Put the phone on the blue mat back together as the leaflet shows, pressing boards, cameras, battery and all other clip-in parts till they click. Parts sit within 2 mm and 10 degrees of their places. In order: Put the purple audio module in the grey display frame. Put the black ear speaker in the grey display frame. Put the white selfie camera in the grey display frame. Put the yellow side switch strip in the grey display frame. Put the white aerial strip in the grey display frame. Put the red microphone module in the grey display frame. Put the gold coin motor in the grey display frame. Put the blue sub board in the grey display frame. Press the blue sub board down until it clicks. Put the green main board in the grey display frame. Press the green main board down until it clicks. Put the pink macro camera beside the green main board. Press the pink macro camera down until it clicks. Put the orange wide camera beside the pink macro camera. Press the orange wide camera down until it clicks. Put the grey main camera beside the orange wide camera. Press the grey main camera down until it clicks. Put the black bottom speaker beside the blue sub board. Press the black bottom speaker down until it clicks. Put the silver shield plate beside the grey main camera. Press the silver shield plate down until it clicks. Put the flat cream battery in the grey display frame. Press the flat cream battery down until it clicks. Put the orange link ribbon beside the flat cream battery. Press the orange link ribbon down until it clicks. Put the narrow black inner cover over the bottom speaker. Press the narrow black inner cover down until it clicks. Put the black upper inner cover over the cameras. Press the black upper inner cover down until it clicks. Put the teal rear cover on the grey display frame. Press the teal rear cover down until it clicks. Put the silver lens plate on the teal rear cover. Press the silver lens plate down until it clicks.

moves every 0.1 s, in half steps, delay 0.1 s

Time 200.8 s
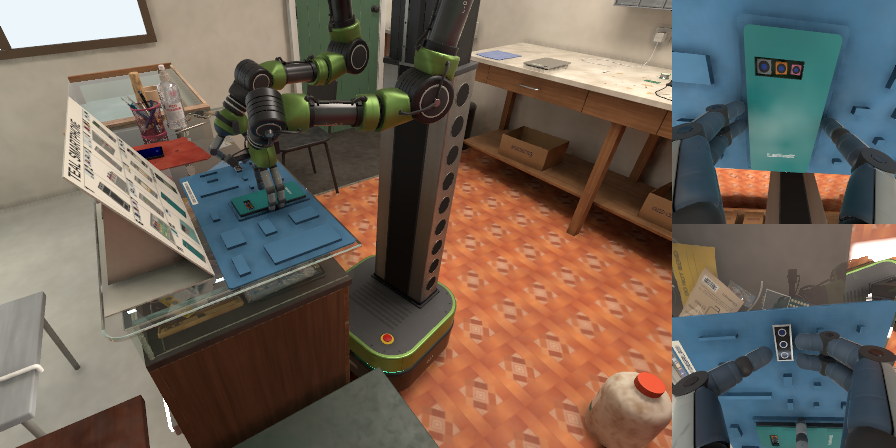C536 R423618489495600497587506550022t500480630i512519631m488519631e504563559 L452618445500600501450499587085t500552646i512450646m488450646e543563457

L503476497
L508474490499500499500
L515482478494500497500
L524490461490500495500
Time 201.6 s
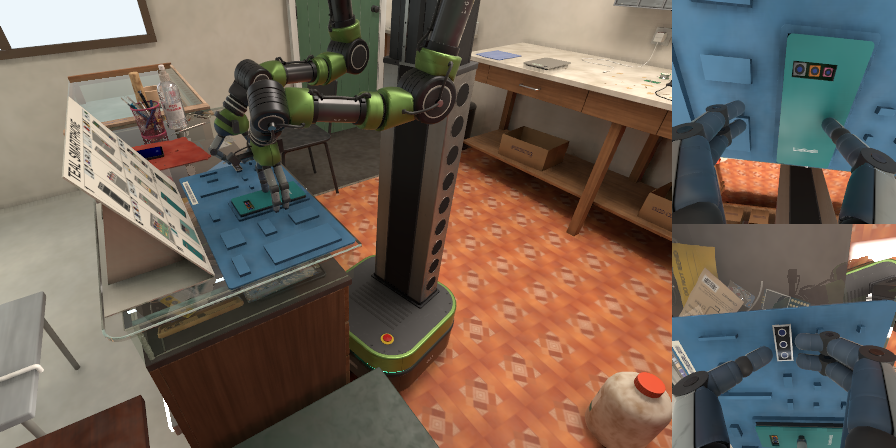C536 R423618489495600497587506550022t500480630i512519631m488519631e504563559 L457614436504600494451507587085t500552645i512450646m488450646e544564456

L512508486
L507514496
L506518500
L507524502
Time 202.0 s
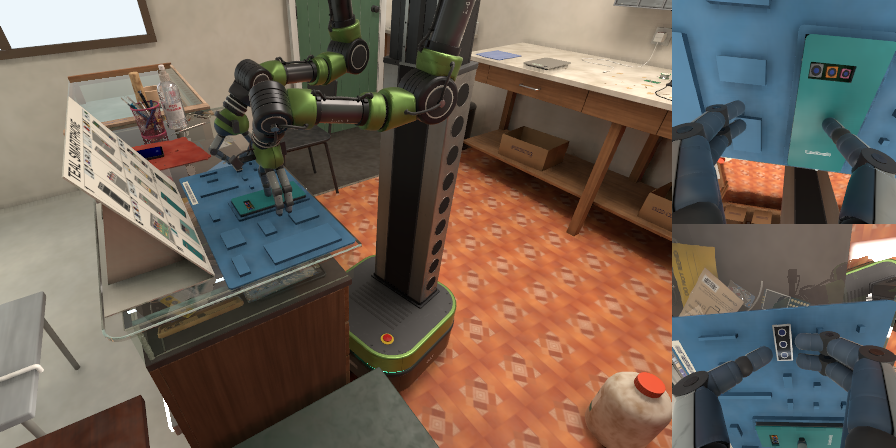C536 R423618489494600497587506550022t500480630i512519631m488519631e504563559 L458615435504600493451508587085t500552645i512450646m488450646e544564456

L510528502
L510528502
hold
hold
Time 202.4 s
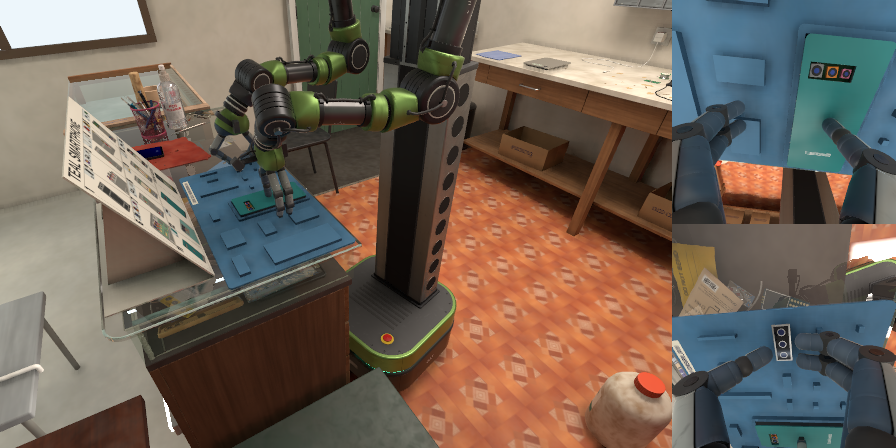C536 R423618489494600497587506550022t500480630i512519631m488519631e504563559 L458616435502600495450505587085t500552645i512450646m488450646e545564456

hold
R500500500 L504506502t500500502
R500504500 L501490499
R500514500 L506474489493498493500
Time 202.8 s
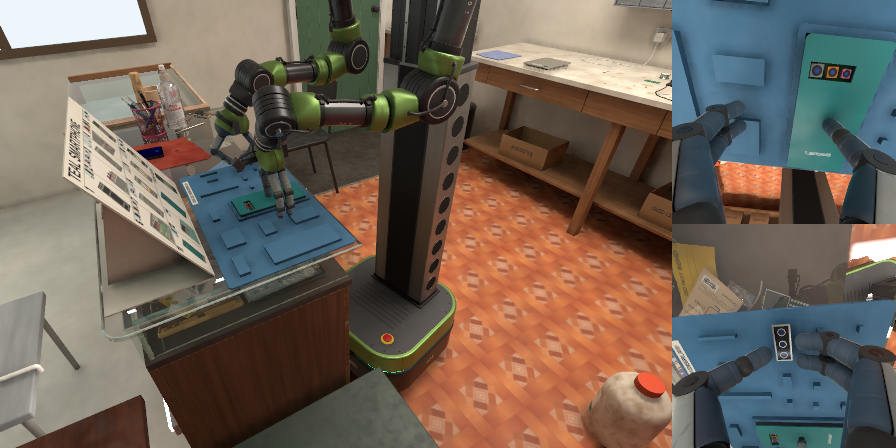C536 R423618489494600497587506550022t500480630i512519631m488519631e504564559 L458615434502600495450505587085t500552646i512450646m488450646e545564456

R501522501 L515462472493496495500t500499501
R504518502 L535462441497484500500t500499500
L555474412500470503500
L569488388503460503500t500500499
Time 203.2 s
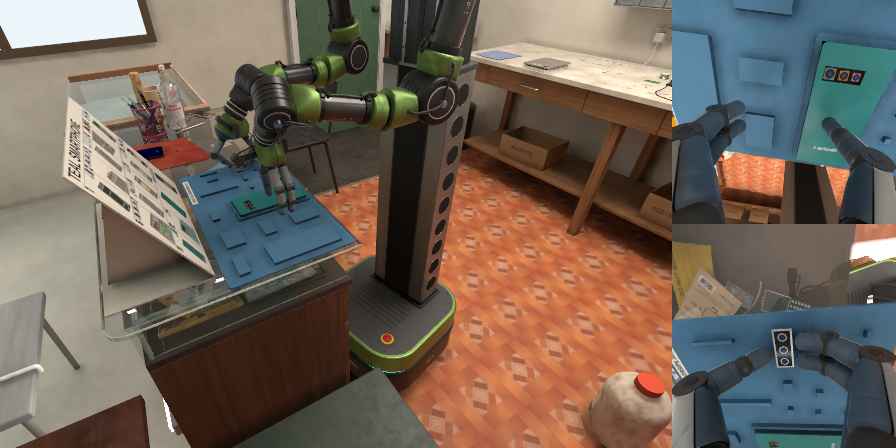C536 R423621489495600497587506550022t500480630i512519631m488519631e504563559 L462610427504600494445507583085t500551646i512450646m488450646e546564455

R503500500 L572496377504456504500
L572500374504454504500
L574500376503452503500
L574500376503452503500
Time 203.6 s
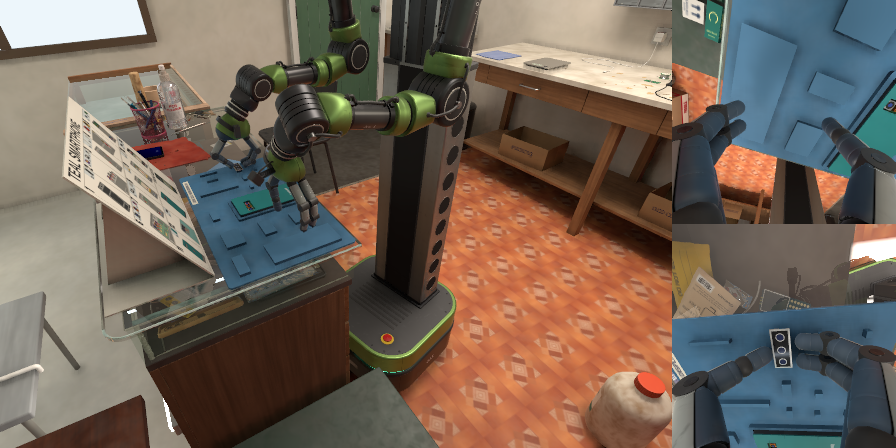C536 R423621489495600497587506550022t500480630i512519631m488519631e504563559 L473610408503600497426504567085t500552645i512450646m488450646e550564453

L574498376503452503500
L575498375501452504500
L574498376501454504500
L572500383500466503500
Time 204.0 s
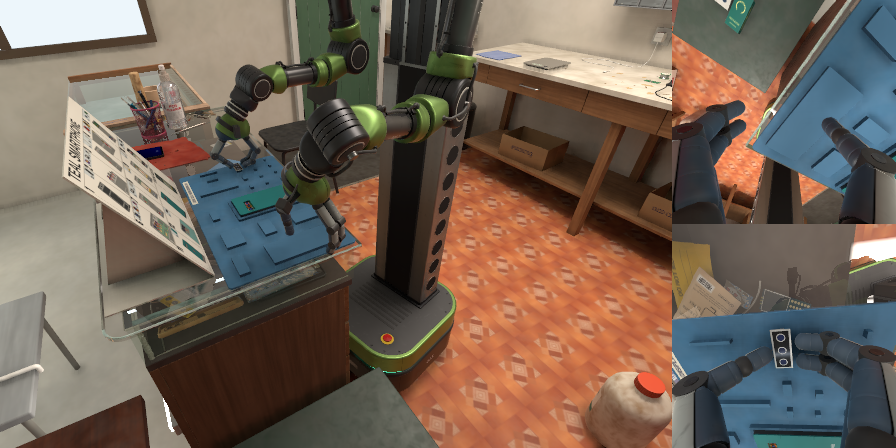C536 R423621489495600497587506550022t500480630i512519631m488519631e504563559 L485610388501600500411501545085t500552645i512450646m488450646e552564448

L563500394
L544498427
L524498461500498500500
hold
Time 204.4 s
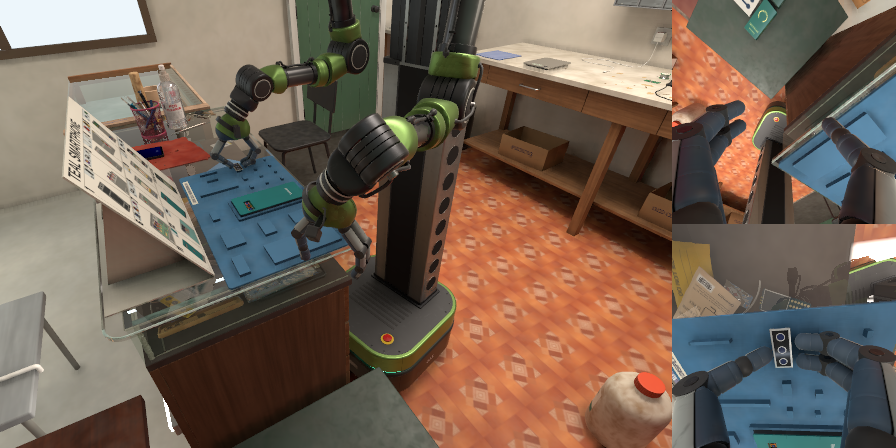C536 R423621489494600497587506550022t500480630i512519631m488519631e504563559 L492610375500600500407500538085t500552645i512450646m488450646e552563443

hold
L501498501
R501500501
hold
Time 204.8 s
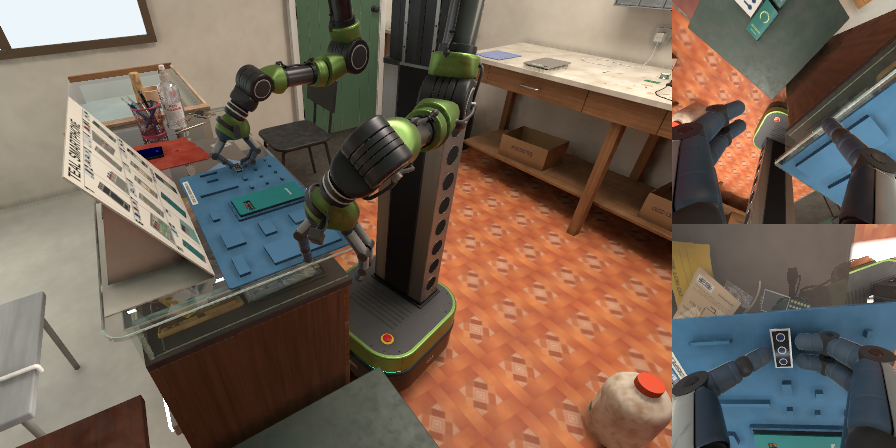C536 R423621489494600497587506550022t500480630i512519631m488519631e504563559 L493610374500600500407500538085t500552645i512450646m488450646e551563442

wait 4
R503498500t500504500i500496500m500496500
Rt500505500i500495500m500495500
Rt500505500i500495500m500495500
R500500500t500505500i500495500m500495500
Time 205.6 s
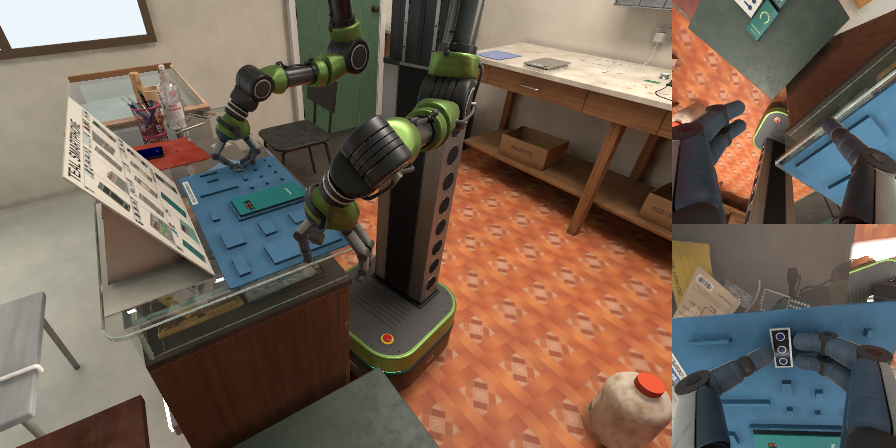C536 R423621489494600497587506550015t500484630i512516631m488516631e504563559 L493610374500600500407500538085t500552645i512450646m488450646e551563442

Rt500505500i500495500m500495500
Rt500505500i500495500m500495500
Rt500501499i500499499m500499499
Rt500503498i500498498m500498498
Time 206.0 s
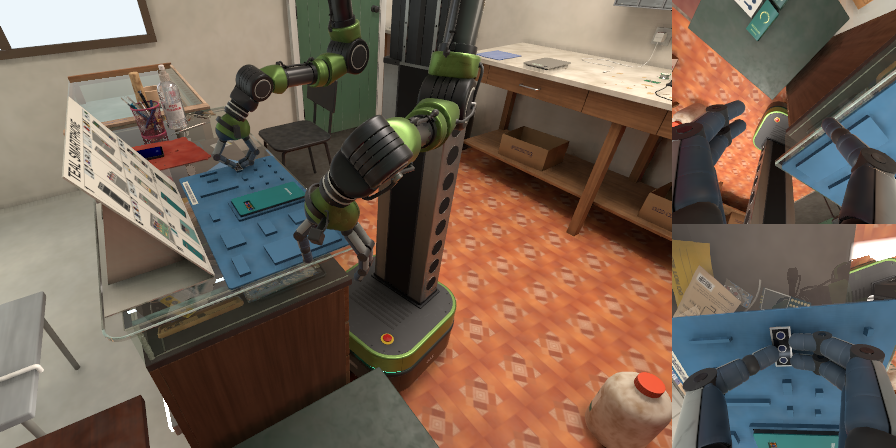C536 R423621489494600497587506550009t500487631i512513632m488513632e503563559 L493610374500600500407500538085t500552645i512450646m488450646e551563442

R501498501i500498498
R503478497i500497499m500497499
R508460488
R518454457t500503498
